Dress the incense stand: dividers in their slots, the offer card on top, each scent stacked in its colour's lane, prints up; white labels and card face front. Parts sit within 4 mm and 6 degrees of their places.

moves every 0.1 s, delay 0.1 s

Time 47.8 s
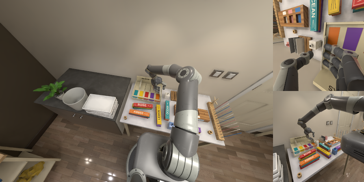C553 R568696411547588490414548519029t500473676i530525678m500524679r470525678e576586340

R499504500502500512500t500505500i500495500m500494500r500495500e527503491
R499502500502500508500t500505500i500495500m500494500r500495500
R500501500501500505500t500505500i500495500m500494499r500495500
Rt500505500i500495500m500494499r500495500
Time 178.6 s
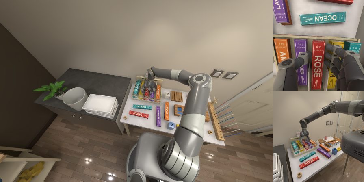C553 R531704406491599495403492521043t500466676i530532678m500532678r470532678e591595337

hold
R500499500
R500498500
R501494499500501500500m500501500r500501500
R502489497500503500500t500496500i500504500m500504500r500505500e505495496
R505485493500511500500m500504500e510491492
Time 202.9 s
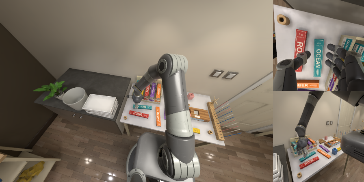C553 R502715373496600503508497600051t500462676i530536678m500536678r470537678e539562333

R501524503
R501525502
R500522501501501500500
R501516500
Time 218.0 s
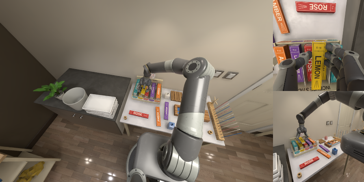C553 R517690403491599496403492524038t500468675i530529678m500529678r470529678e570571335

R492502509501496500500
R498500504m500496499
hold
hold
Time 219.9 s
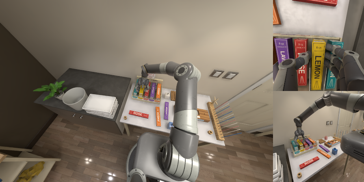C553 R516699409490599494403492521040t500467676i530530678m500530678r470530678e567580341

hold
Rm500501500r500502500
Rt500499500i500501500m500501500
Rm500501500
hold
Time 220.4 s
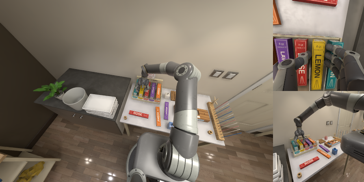C553 R516699409490599494403492521044t500465676i530532678m500532678r470532678e567580341

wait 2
R500498500
R500493499500501500500
R499489495500503500500t500496500i500504500m500504500r500504500
R494485485500511500500
R488485474500519500500
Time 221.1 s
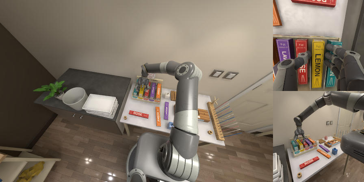C553 R515696407490599494404492525047t500464676i530534678m500534678r470534678e568575338

R483489462500527499500e486460481
R479495453500534499500e468452476
R478501452500536499500e455454474
R481506455500536500500e452464476
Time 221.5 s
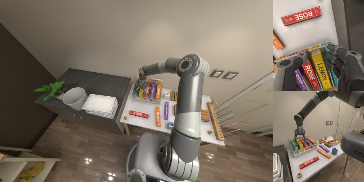C553 R507693390490599500424492565051t500462676i530536678m500536678r470536678e555556328

R483510458500535500500
R484517460500534499500
R483524461500535499500
R482528463500534499500
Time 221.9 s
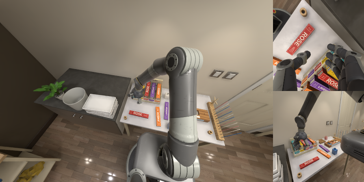C553 R500697373491599505462492592051t500461676i530536678m500536678r470536678e541549322

R483529464500533499500
R485528467499530499500
R489522477500522499500
R494516486500513499500
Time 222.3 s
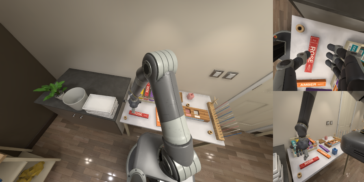C553 R493711357496600508515493599051t500461676i530536678m500536678r470536678e515552318

R498508493500506500500
hold
R500500500
hold
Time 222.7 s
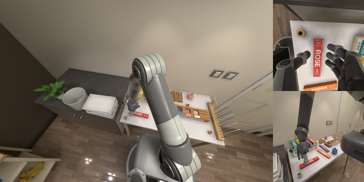C553 R492714354497600508524492597051t500461676i530536678m500536678r470536678e512553318

hold
hold
hold
R501502500
R501506501
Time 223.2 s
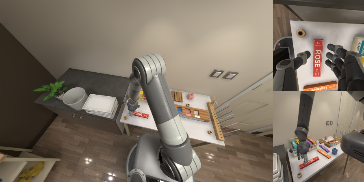C553 R492715354497600508523492597051t500461676i530536678m500536678r470536678e512553318

R501515502
R501524502
R501526501
R501522500
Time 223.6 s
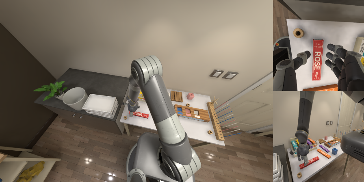C553 R492723355498600508523493597051t500461676i530536678m500536678r470536678e509561323

R500516499
R500511500t500504500i500496500m500496500r500496500
R500506500t500505500i500495500r500495500
R500503500t500505500i500495500m500495500r500495500
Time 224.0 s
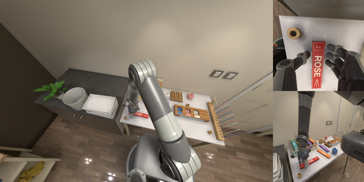C553 R492729355497600508523493597050t500462676i530536678m500535678r470536678e507565325

Rt500505500i500495500m500496500r500495500
Rt500505500i500495500m500496500r500496500
R500500500t500502500i500499500m500499500r500499500
Rt500504499i500499500m500499500r500498500
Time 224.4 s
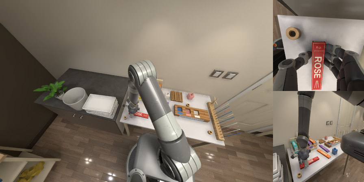C553 R492730355497600508523493597040t500467676i530530678m500530678r470530678e507566325

Rt500507498i500497499m500498499r500497499
R500499500
R500496500t500508498i500495499m500496499r500495499
R500487500
R500478500
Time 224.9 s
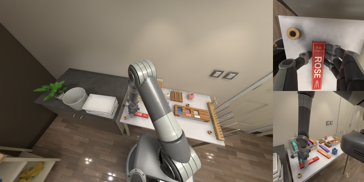C553 R492727355497600509523492597038t500468676i530529678m500529678r470529678e508563324

R501471499i500496499
R501469499
R500478500
R500490500
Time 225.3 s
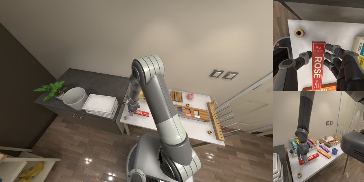C553 R492716355497600509523492597038t500468676i530529678m500529677r470529678e511555320

hold
hold
hold
R501498501
R503496503500497500500
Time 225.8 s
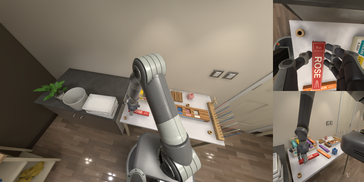C553 R492715355497600508523492597038t500468676i530529678m500529677r470529678e513553318

R508489510500489500500
R514481517500481500500
R519474522499475500500
R522470525499471500500
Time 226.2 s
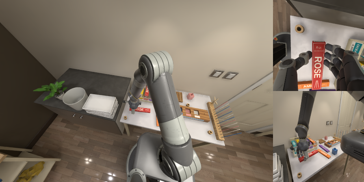C553 R497708360496600508502492600038t500468676i530529678m500529677r470529678e526549319

R524469528500469500500
R525471531500468501500
R526474532499467501500
R529480535499466500500
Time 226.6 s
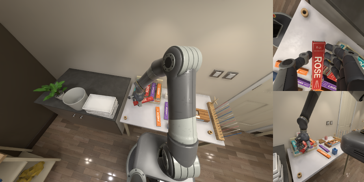C553 R507695373492600505456492589038t500468676i530529678m500529677r470529678e548547321

R531488538500466500500e544517513
R532494539500465500500e543524516
R534498541500465500500e535528516
R532501540500467500500e526529516
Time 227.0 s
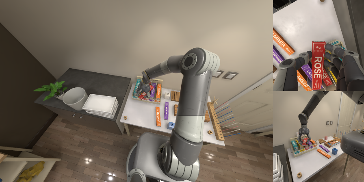C553 R521690390491600500416493554038t500468676i530529678m500529677r470529678e566557327

R525503532500474500500e517524514
R517503522500483500500
R508502511501491500500
R501501503
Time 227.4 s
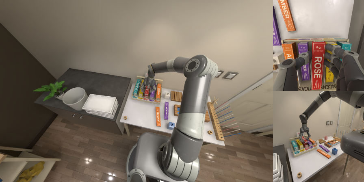C553 R530691401491600496403493524038t500468676i530529678m500529677r470529678e571565331

hold
R499500500
hold
hold
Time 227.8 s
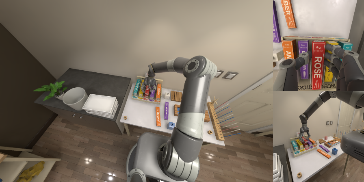C553 R531691403492600497403493522038t500468676i530529678m500529677r470529678e571565332

hold
R501501501
R502503502
R503508505499500500500
R503513508498500500500
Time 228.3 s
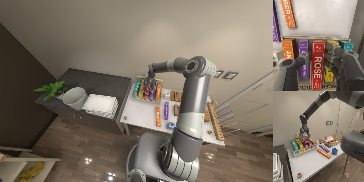C553 R531693404492600496403493522038t500468676i530529678m500529677r470529678e571567333

R502515506
R500514503
R499509501
R499506500t500506499i500497499m500498500r500497499
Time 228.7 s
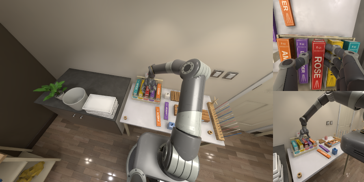C553 R532699406492600495403493522038t500468676i530529678m500529677r470529678e570572336

R499503500t500502500i500499500m500499500r500499500
R500501500t500499500i500501500m500501500r500501500
R500500500t500498500i500502500m500502500r500502500
Rt500498500i500502500m500503500r500502500
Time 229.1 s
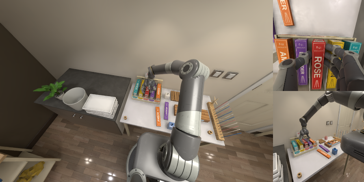C553 R532700406492600495403493522041t500466676i530530678m500531678r470530678e570573336

Ri500502500m500502500
Rr500502500
hold
Ri500501500
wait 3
R500498500
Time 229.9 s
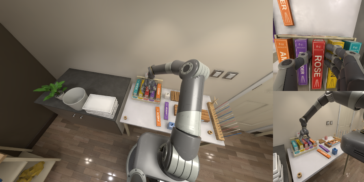C553 R531700406492600495403493522044t500466676i530533678m500532678r470533678e570573336

R501494499
R503489496t500496500i500504500m500504500r500504500
R510485488
R519484477
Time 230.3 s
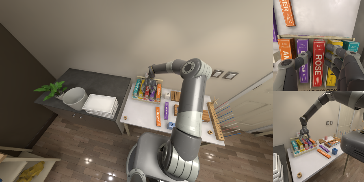C553 R534696403492600495403493522049t500463676i530535678m500535678r470535678e572568333

R530489465
R538495455500500500500
R542498451
R543501450500500500500
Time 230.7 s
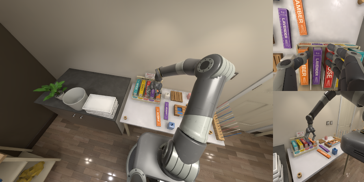C553 R547692388492600496403493522051t500462676i530537678m500536678r470537678e579559324

R542507451
R540515452500500500500
R539524455
R537531457
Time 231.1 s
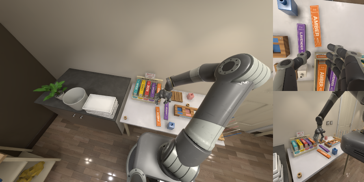C553 R568699364492600497403493522051t500462676i530537678m500536678r470537678e591551309

R533533461
R529532465
R522525475500501499500e514510499
R513517485e509508500
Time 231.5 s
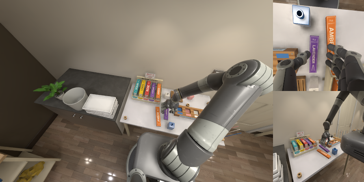C553 R580712349492600497403492523051t500462676i530537678m500536678r470537678e599556307

R506509493e502504502
R501503498500500500500e499501502
Re499500501
R500500500
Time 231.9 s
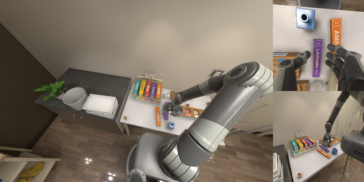C553 R582715347492600497403492523051t500462676i530537678m500536678r470537678e600557308

hold
R500500500
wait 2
R499503500
R499509501
R499521501
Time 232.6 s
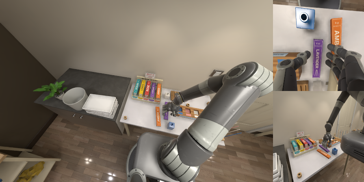C553 R582716347492600497403493523051t500462676i530537678m500536678r470537678e599558309

R499530501500501500500
R499529501
R500521501t500505500i500496500m500496500r500495500
R500511500i500495500m500495500r500494500
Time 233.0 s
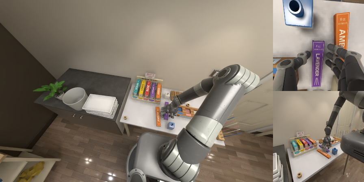C553 R581727347491600497403492524051t500462676i530537678m500536678r470536678e599565316

R500504500t500505500i500495500
Rt500505500i500495500m500495500r500494500
Rt500504500i500495500m500495500r500496500
Rt500503499i500499500m500499500r500498499
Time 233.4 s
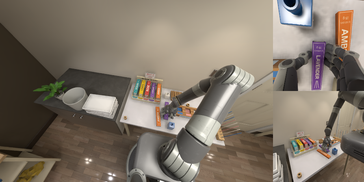C553 R581729348492600497403492524040t500467676i530530678m500530678r470530679e599568318

Rt500506498i500499499m500499499r500498499
Rt500508497i500498499m500498499r500497499
R500499500i500497499
R500496500t500507498i500496499m500496499r500495499
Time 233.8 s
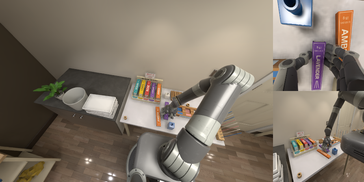C553 R581729348492600497403493524038t500469675i530531678m500530678r470530678e599567318

R500488499
R500479499
R500471500
R500469500
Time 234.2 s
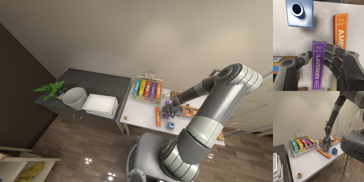C553 R581723347492600497403493524038t500469675i530530678m500530678r470529678e599563315

R500478500500500500500
R500489500
hold
hold
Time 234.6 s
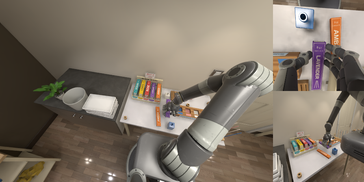C553 R581714347492600497403493524038t500469675i530530678m500530678r470529678e599556308

hold
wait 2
R499499501
R497496503
R493488510
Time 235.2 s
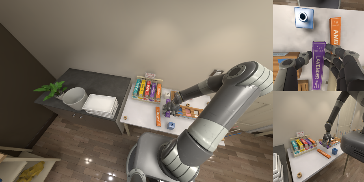C553 R581714348492600497403493524038t500469675i530530678m500530678r470529678e598556308

R487480519
R480469529500499500500
R475462537
R472462542
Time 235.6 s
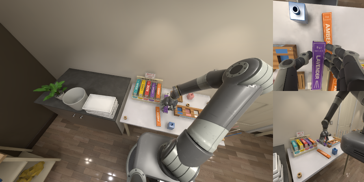C553 R574703358492600497403493523038t500469675i530530678m500530678r470529678e595553307

R469467545500499501500
R466477549
R465487552500499501500
R465496552
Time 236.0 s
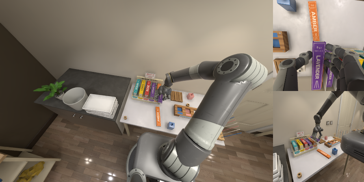C553 R558690382491600497403492522038t500469675i530530678m500530678r470529678e586554315

R468501548500499500500
R477503536
R485503523
R494501511
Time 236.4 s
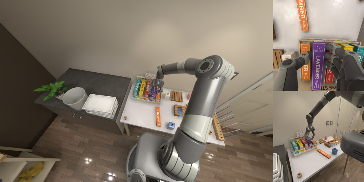C553 R547691398491600496403492521038t500469675i530530678m500530678r470529678e579562326

R499500504
hold
hold
R500500500
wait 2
R501501501
